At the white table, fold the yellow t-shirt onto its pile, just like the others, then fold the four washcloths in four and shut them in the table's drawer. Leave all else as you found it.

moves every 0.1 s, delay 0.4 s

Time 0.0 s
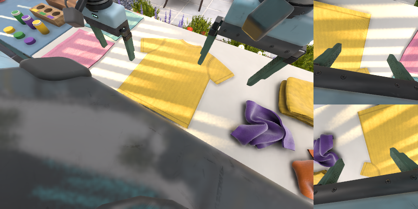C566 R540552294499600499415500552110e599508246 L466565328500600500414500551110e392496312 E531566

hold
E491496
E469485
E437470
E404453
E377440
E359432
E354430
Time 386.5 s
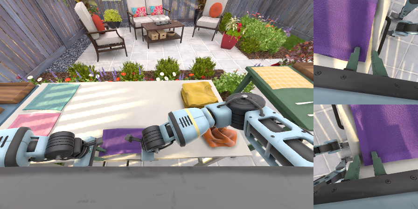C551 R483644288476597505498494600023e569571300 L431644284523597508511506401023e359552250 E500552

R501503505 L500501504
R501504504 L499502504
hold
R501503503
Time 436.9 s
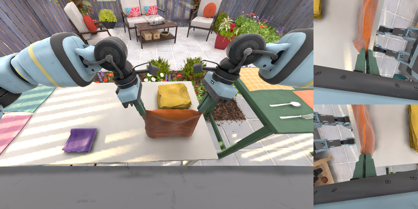C551 R538582307474594478497521598003e619534282 L483581305528594481503479402005e395541294 E500552

R472496483498500500500e483493512 L470496485
R471497483498500500500 L470497485498501501500
R469497483498501500500 L468497485498501501500
R468498483497501500500 L467498484497501501500
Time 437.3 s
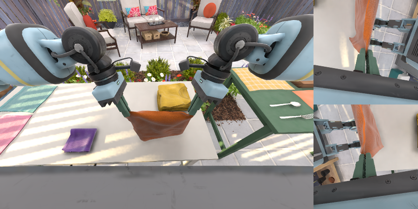C551 R526577300475594475499525597003e612530287 L470577299526593476501475403005e385539287 E500551

R467498483 L466498483497501501500
R468498483498500500500 L467498484
R473499486498500500500 L473499487498500500500
R481500490 L481500490498500500500
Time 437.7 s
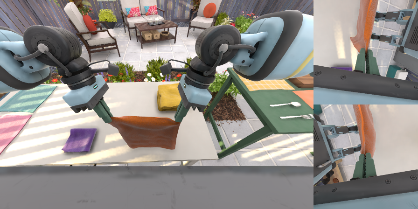C551 R513576292476593472499528596003e602527293 L457575292525593473501472404005e374539276 E500552

R490500495499500500500 L490500495
hold
L500500500
hold
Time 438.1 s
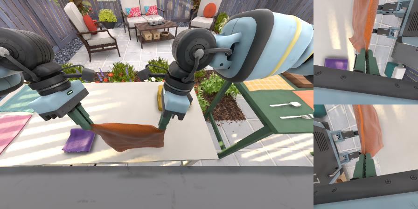C551 R501576286476592470499531595003e591526298 L445575286525592471500469405005e366540266 E500552

hold
hold
hold
hold
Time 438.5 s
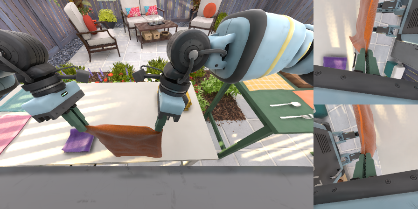C551 R500575286476592470499531595003e590526298 L444575286525592470500469405005e365540265 E500552

hold
hold
hold
hold
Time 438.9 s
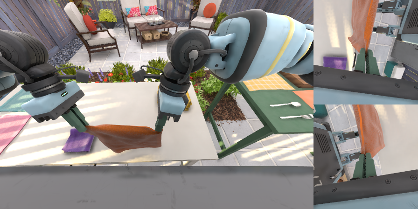C551 R500575286476592470499531595003e590526298 L444575286525592470500469405005e365540265 E500552

hold
R499500493499500500500e500495499 L500500493498500500500
R499501485498500500500e500495499 L499501485497500500500
R499503478496500500500e499500500 L498503478496500500500
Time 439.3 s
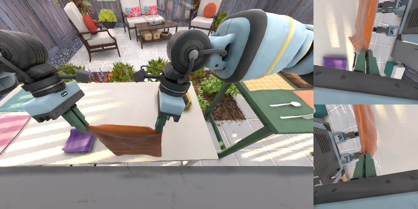C551 R500575286476592470499531595003e590526298 L444575286525592470500469405005e365540265 E500552

R498505474494500500500e498506502 L498504475495500500500
R498506478494500500500 L497506478494500500500
R498508483494500500500 L497509483494500500500
R497512489 L497512488496500500500
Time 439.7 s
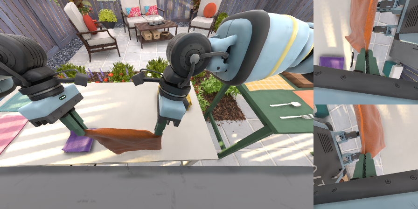C551 R500576281476591467499534594003e590525298 L444576280525591467500466406005e364541263 E500552

R497517493498500500500 L497516492
R497519495 L497518495499500500500
R498519497499500500500 L498519498
R499515504 L499515505e501502501
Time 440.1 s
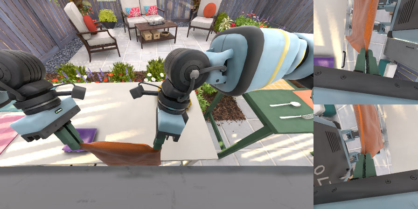C551 R499580273476589460499541591003e589529299 L443580272525588460500459409005e362543259 E500552

R499510513 L499510512
R500507522501500500500 L500507522
R500507528 L500508528501500500500
R500510529502501500500 L500510529
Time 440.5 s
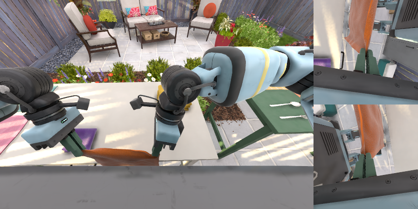C551 R498588272476588459499542591003e588534301 L442587272525588459500458409005e361545257 E500552

R500512527 L501512527502500500500
R500515525502500500500e498505501 L501515525
R500517525 L500517525502500500500
R499518526502500500500 L500518525502500500500
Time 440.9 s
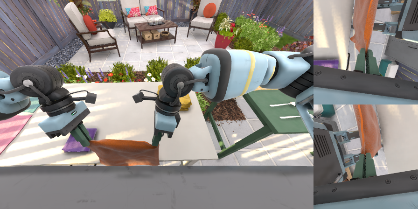C552 R498591283476589460500541591003e588537301 L441591283525588460500459409005e364547262 E500552

R499518526502500500500 L500518526502500500500
R500518526503500500500 L500518526502500500500e509503512
R500517526503500500500 L500517526503500500500
R500516526503500500500 L501516526504500500500
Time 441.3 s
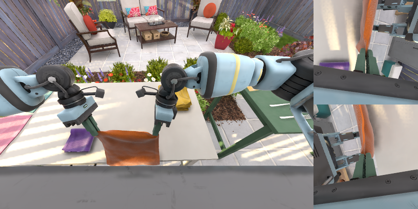C551 R498599294476589462500539592003e586540301 L442598294525589463500461408005e367550268 E500552

R500516527503500500500 L500517527504500500500
R500516527503500500500 L500516527503500500500
R499516527504500500500 L500516527503500500500
R500514527504501500500 L501515526504500500500
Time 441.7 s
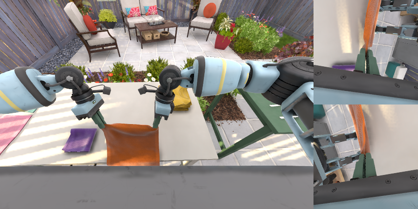C551 R498606305476591466499535594003e584544302 L442606305525591466500465406005e371552273 E500552

R500513526504501500500 L500513526504500500500
R500512526505500500500 L500511526505500500500
R500511526506500500500 L500511526506500500500
R499510526507500500500 L500510526507500500500
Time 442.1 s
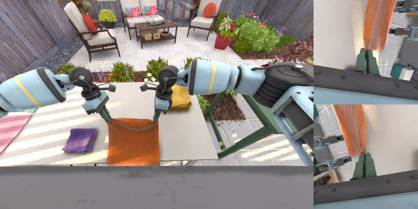C552 R498613317476592470500531595003e580548303 L442613317525592470500469405005e376555277 E500552

R499509524506500500500 L501509524506500500500
R500507520505500500500 L500507520505500500500
R500505514504500500500 L500505514504500500500
R500502507 L500502507
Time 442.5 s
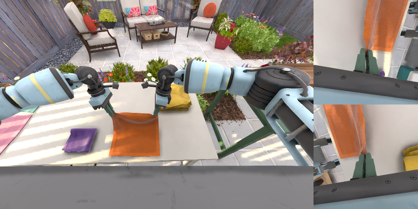C551 R498618328476594478500523597003e576550303 L441618328525594477500477403005e380557281 E500552

L501500502
L500499500501500500500
hold
L500500500
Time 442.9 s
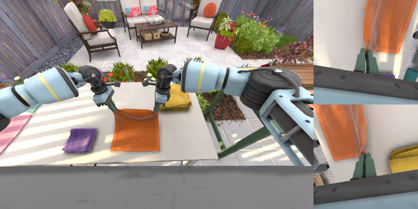C552 R498620335476595483500518598003e574551304 L441620334524595482500482402005e382558283 E500552

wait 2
R501498496502500500500e505493500 L500498495502500500500
R503496490504500500500 L501496489504500500500e489494492
R504495484506500500500 L500495482506500500500
R504496479508500500500 L501495477507500500500
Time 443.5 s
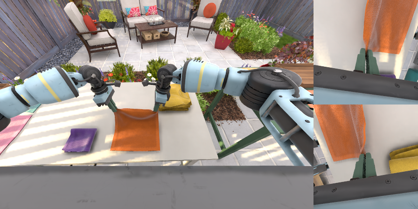C551 R498620335476595483500518598003e574551304 L441620335524596483500483402005e382558283 E500552

R504498477508500500500 L501497475508500500500
R503499478508500500500 L500498475509500500500
R502501477508500500500 L500501475509500499500
R501503476509500500500 L500503475508500499500
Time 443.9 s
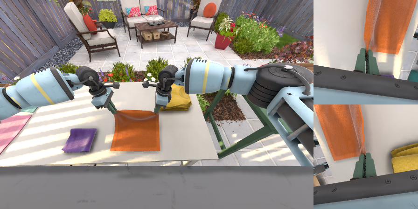C551 R499619330476597490500510599003e580546303 L442618329524597490500490401005e376556277 E500552

R500506476509500500500 L500506476508500500500
R500509476508500500500e500497500 L500509477509500500500
R500511477508500500500 L500511477509500500500
R500512478508500500500 L500512478508500500500
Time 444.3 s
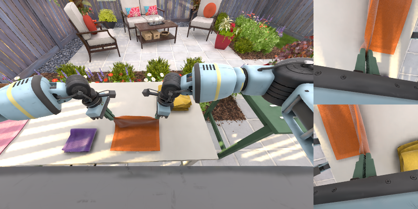C551 R500619320476597502500498600003e586543302 L442618318524597503500503400005e368555268 E500552

R500514479508500500500 L500513480507500499500
R500515481507500500500 L500514481507500499500
R500517482506500500500 L500516482507500500500
R500517484506500500500 L500517483506500500500
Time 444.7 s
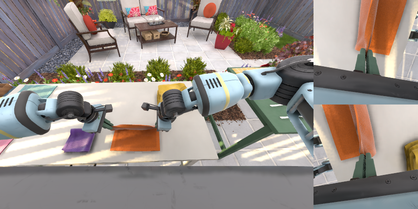C551 R500622309476596515500485599003e585544302 L442622308524596516500516401005e363557260 E500552

R500517486506500500500e492515500 L500517485505500500500
R500516488505500500500e492515500 L501516487505500500500
R500516489504500500500e494516499 L500516489504500500500
R500516490503500500500e495516499 L500515491503500499500
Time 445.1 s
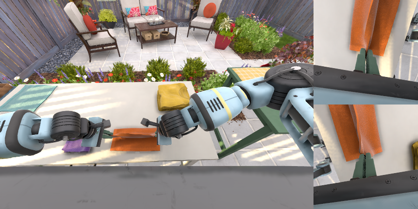C551 R500629301476594525500474597003e583551302 L442629299524594525500526403005e361560253 E500552

R500512494502500500500 L500511494
R501509496501500500500 L500509496501500500500
R500504498501500500500 L500504499
R500501500
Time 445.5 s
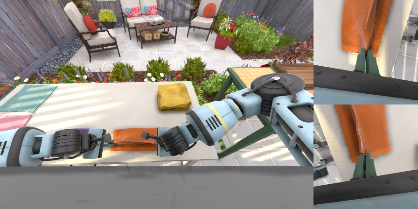C551 R500637296476592531500468595003e580557302 L442636294524592531500532405005e360563250 E500552

hold
hold
L500500500
R500500499
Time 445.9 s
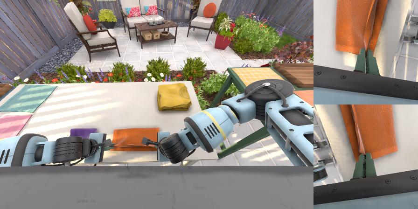C551 R500640294476591533500466594003e580560301 L442639293524591533500534406005e360564249 E500552

R500502496 L500502503
R500503492500500500510 L500503506501500500510e502499506
R500501492500500500509 L500501503501500500507e501498504
R500499495500500500513 L500499499500500500514
R500498496 L500498496
R500498495500500500516 L500498495500500500517
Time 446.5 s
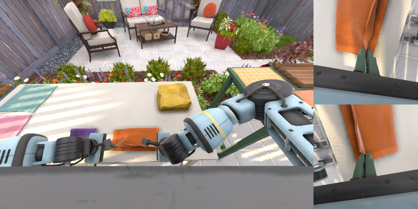C551 R500640293476591533500466594005e579561301 L442640293524591533500534406005e361564250 E500552

R500497494 L500497494
R500497493500500500509 L500497493500500500509
R500497492 L500497492
R500497491499500500503 L500497491499500500500
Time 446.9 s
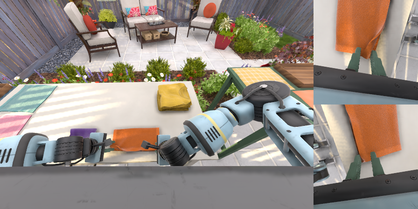C551 R500640290476591533500466594030e579561301 L442639293524591533500534406030e361563250 E500552

R500497489498500500500 L500497489497500500500
R500496488496500500500e497496501 L500496488496500500500
R500491493495500500500 L500491493496500500500
R500486500494500500500 L499486500494500500500
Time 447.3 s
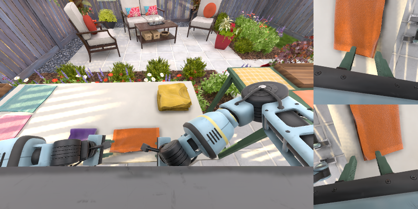C551 R500638287476591533500466594048e578562301 L442638290524591533500534406045e360562248 E500552

R501482505492500499500 L499481505491500501500
R501478507490500499497 L500479507490499501500
R503481508491500500500 L502483508492493501500
R504486507494500500500 L503490508495488501500
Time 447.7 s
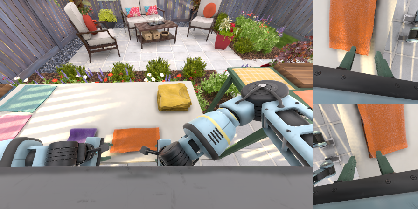C551 R500635284476593527500472596048e579559302 L442635286524593528500528404045e359560248 E500552

R503493504 L503496505498491501500
L501499502
R500500500
hold
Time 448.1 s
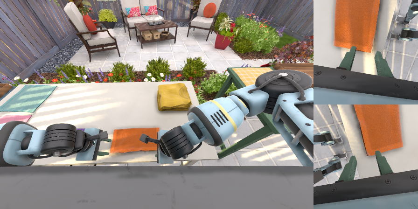C551 R501627287476596515500484599045e584550302 L443627289522596518507516402045e361558253 E500552

R502500501 L501499501500499500500
R508496504499500500500 L506497504499493501500
R515493506497500499500 L512495508498486502500
R521492508496500499500e523485493 L517495510498483502500
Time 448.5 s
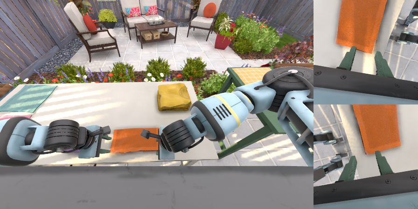C551 R501626287476596514500485599045e584550302 L443626290521596518512515402045e361559254 E500552

R525492508497500499500e527485490 L520496509498483502500e521508532
R528492507497500499500e530488488 L522496508498483502500
R529494507496500499500e531489486 L524497508497483502500
R530494507496500499500 L526497508497483502500
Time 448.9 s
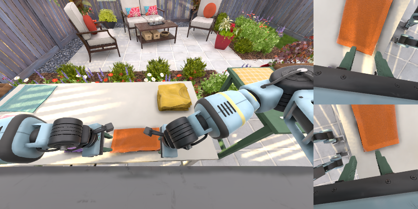C551 R506624289477597511500488599045e591546300 L446625292516597518526514404045e366561262 E500552

R530494507497500499500 L527497508498483502500
R530496507497500499500 L526499506498483502500
R528496507496500499500 L526499506497483502500
R525496507 L525499505497483502500
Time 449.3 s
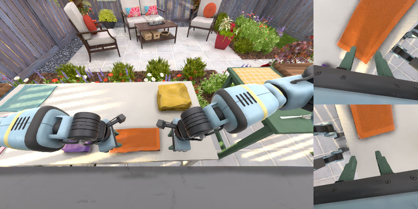C551 R518620292478597506500493600045e604541294 L456623296509598518549512414045e378565276 E500552

R523496507498500499500e518493485 L524500505498483502500
R523496507 L524501504498483501500
R523495508 L526502504498483501500e533505514
R523496507 L528503504498483502500
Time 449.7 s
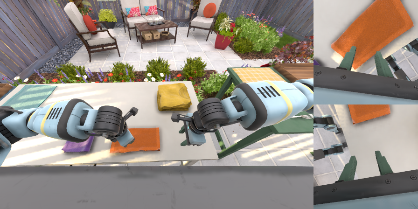C551 R531618295479598501500499600045e616539286 L468622299501599515569510429045e393570287 E500552

R523496508 L529503504498483502500
R523497508 L529505503498483501500e535499513
R522496508 L529505503498483501500e533494512
R520497507 L527506503498483502500
